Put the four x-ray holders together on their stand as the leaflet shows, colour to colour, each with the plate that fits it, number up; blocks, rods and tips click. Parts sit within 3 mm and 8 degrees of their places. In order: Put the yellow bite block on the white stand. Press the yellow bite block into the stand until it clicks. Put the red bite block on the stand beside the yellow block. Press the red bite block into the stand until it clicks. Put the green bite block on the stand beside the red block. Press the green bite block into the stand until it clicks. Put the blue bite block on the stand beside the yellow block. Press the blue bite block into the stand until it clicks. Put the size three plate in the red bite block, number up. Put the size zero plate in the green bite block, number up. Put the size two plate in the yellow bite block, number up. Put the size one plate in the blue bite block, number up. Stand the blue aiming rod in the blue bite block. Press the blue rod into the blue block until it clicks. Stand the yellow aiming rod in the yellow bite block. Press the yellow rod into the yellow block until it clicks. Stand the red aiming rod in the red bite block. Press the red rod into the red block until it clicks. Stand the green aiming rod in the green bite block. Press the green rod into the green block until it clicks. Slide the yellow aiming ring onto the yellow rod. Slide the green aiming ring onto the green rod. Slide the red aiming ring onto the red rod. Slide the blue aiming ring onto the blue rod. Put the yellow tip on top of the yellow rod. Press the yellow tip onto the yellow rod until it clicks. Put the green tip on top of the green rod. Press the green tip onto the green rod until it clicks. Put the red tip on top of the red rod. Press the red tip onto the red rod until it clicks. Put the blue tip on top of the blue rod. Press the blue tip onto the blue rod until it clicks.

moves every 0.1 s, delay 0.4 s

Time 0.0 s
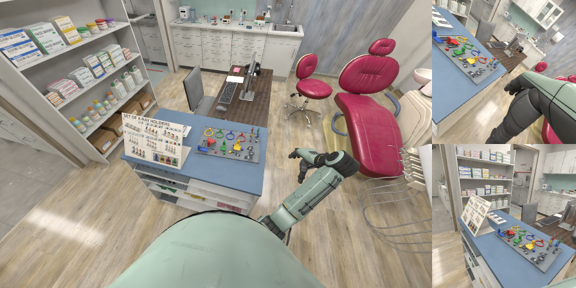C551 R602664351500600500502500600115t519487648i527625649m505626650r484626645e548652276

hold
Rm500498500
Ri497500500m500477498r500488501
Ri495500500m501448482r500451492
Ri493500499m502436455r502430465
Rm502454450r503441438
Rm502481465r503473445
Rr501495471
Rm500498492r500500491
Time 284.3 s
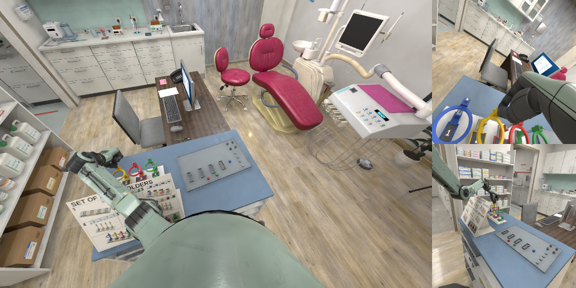C551 R365680362497600505489495599000t519549649i523563651m508553584r486549574e445639283

R542491501500509499500i499508500r500500502
R553495501499512499500
R558499502499514499500
R559501502499514499500
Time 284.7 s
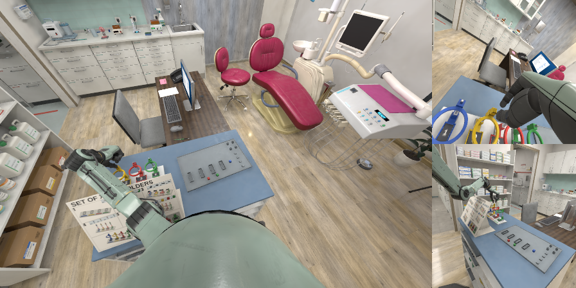C551 R371675362497600504494495600009t519536649i521576651m508553589r486549579e448641283

R560502502499514499500
R560503502499514499500
R560504502499514499500
R560505502499514499500
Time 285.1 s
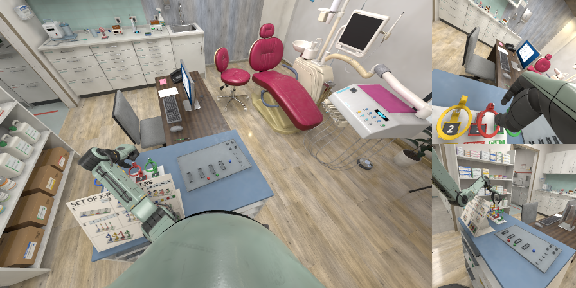C551 R395674363498600504513496599013t519533649i520578651m508553590r486548580e459649280

R560506502499514499500
R560507502499514499500
R559508502499514499500
R560509502499514499500
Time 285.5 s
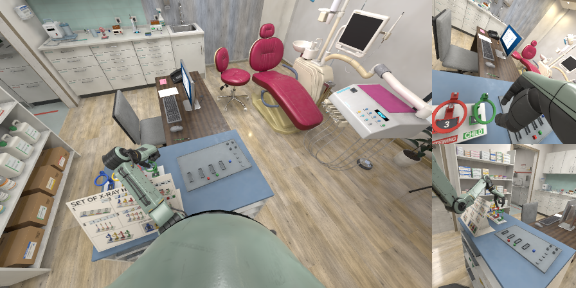C551 R421675364499600503533497594013t519533649i520578651m508553590r486548580e471656277

R559510502499514499500
R559511502499514499500
R559513502499514499500
R558515502499514499500
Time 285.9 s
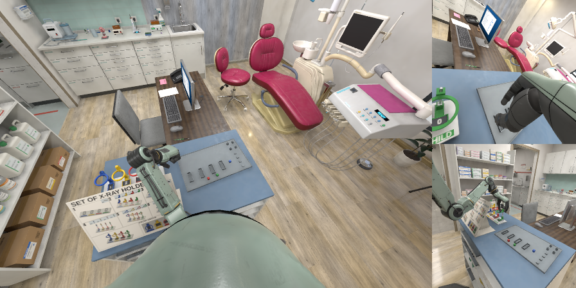C551 R447679365499600502552498585013t519533649i520578651m508553590r486548580e482660274

R557518502500514499500
R556520502500513499500
R554525501500512499500
R551530501500512499500
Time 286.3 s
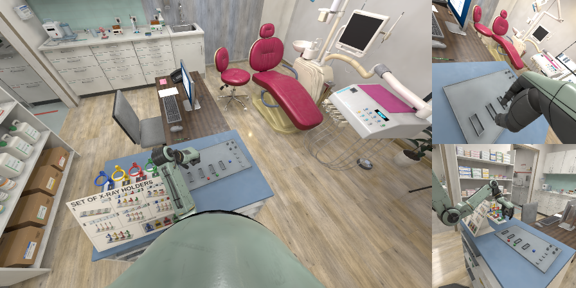C551 R473684366500600501569500573013t519533649i520578651m508553590r486548580e491663271

R543535501500510499500
R532537502500508499500
R518532501
R507524500
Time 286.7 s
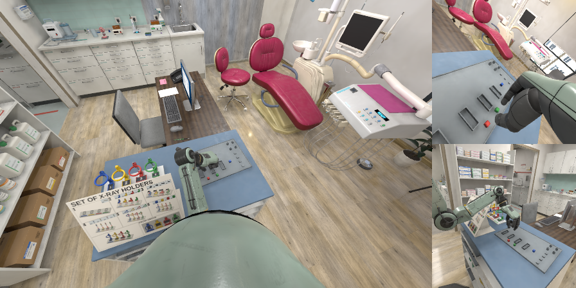C551 R497695367500600500581500558013t519533649i520578651m508553590r486548580e498664267

R501512500
R500504500
hold
R500500500500501500500
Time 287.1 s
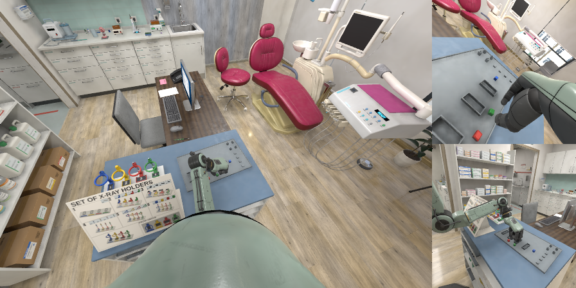C551 R506708367500600499585500553013t519533649i520578651m508553590r486548580e500665265

hold
hold
R498503503500501500500
R497507506500502500500
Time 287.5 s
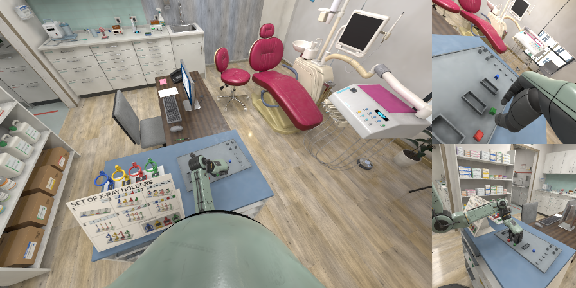C551 R506710367500600500585500552013t519533649i520578651m508553590r486548580e500665265

R497511506500502500500
R498513503
R500513500
R500510499
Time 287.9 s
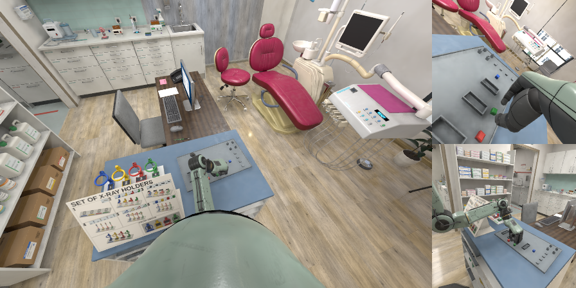C551 R505711369500600500586500551013t519533649i520578651m508553590r486548580e500665266

R500506499
R500502500
hold
hold
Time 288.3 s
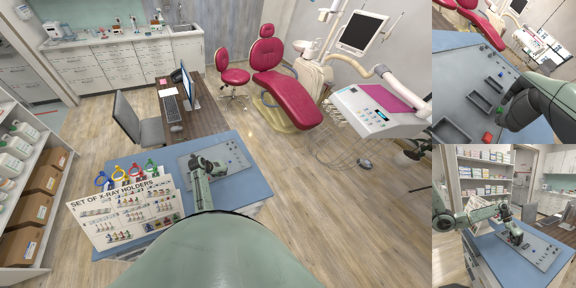C551 R505716369500600500587500550013t519533649i520578651m508553590r486548580e500664267

Rt500504500i500496500
Rt500507500i501493500
Ri501493500
Rt500506500i501493500
Rt500505500i501493500
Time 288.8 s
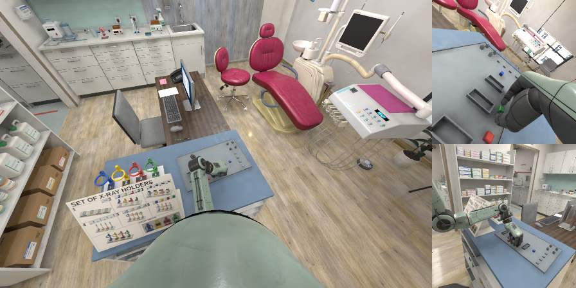C551 R505717369500600500587500550013t519533649i520578651m508553590r486548580e500664266

Rt500502499i500497499
Rt501505498i501494497m500500498r500500498
Rt501507497i501493497m500499496r500500496
R500499500t501508498i501493498
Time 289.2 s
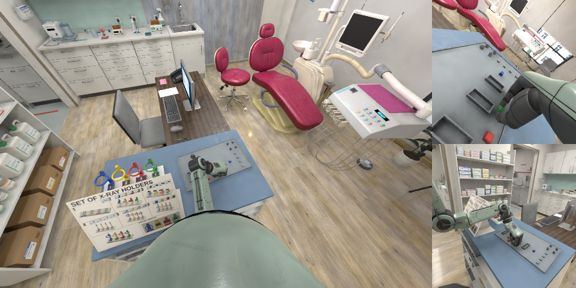C551 R505717369500600500587500550003t519540649i521571651m508553590r486548580e500664266

R500492500m500500496r500500496
R498483500500499500500m500500496r500500497
R489470501500496500500m500500496r500500497
R479461502500493500500i501492498m500500496r500501497
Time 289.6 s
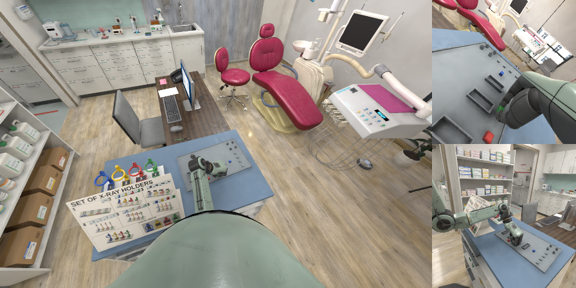C551 R505717369500600500587500550001t519541648i522569650m508552587r487548577e500664266

R468460503500488500500
R458463504500484500500m500500497r500501498
R452468505500482500500
R449473505500481500500m500501498r500501498
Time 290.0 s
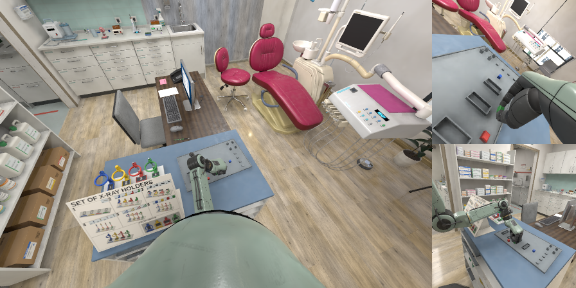C551 R501707369500600500585500553001t519541649i521570651m508552582r487548573e498664267

R448477504500481500500
R447480504500480500500
R446482505500480501500
R445483505501480501500
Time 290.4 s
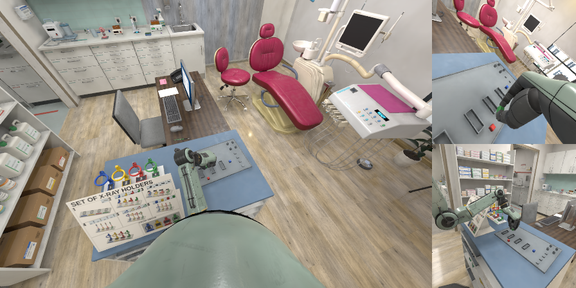C551 R483692371501600501569499572001t519541649i521569651m508552579r486550571e494663270

R445486505501479501500
R445487505500479501500
R445488505500479501500
R444490505501479501500
